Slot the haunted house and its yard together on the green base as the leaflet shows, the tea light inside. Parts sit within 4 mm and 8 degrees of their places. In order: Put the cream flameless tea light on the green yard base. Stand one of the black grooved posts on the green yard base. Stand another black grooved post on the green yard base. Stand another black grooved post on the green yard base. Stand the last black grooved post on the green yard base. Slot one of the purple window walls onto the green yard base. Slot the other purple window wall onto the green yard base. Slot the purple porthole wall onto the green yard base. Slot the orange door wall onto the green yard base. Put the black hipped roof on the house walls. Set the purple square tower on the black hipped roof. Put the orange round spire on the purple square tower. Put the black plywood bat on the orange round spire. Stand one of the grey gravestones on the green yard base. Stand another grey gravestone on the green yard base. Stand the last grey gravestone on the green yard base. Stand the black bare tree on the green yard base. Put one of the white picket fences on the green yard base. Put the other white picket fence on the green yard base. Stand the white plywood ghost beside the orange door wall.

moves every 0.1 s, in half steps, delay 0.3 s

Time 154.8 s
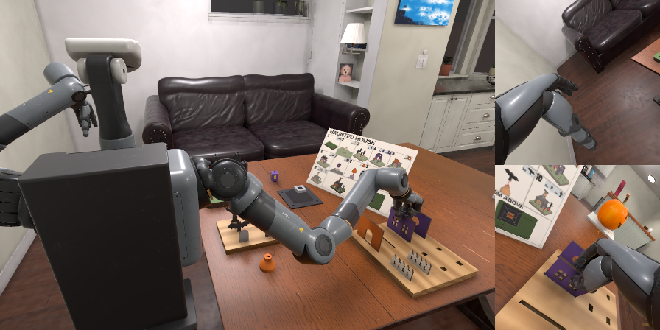C525 R640643452509600503591491540005t517536624i524558625m506557625r487540567e544623390 L353574491500600501532501405096t517513622i529394623m506393625r482393621e315573403

Rt504532484i499485492m500487491r500500497
Rt505535481i499482491m500484490r500500497
Ri498481491r500500497
Rm500483491r500500497
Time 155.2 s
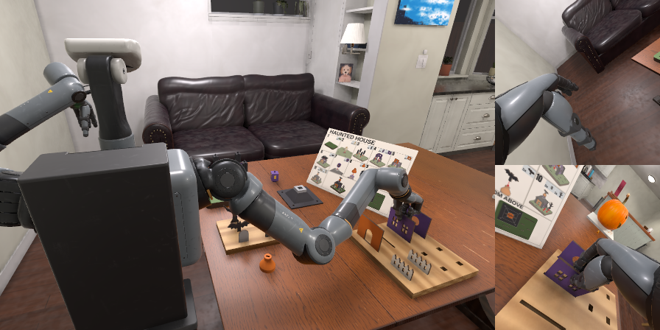C525 R640643452509600503591491540000t517538624i524555625m506554625r487540566e544623390 L353574491500600501532501405096t517513622i529394623m506393625r482393621e315573403

Rt506533482r500500497
Rr500500497
hold
R498496500m500483490r500501497
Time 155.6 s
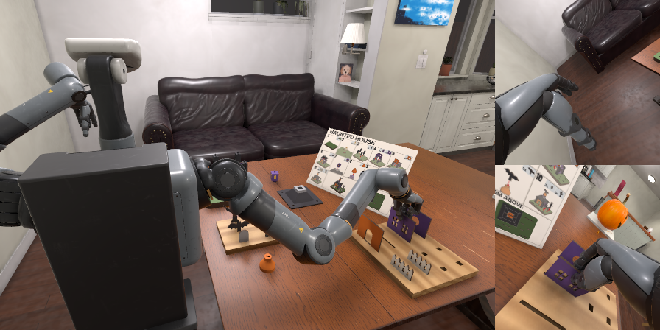C525 R640644452509600503591491540000t516540623i524556625m506554624r487540562e544623390 L353574491500600501532501405096t517513622i529394623m506393625r482393621e315573403

R498486500
R500472500
R496452504500494500500r500501499
R486440509500486500500
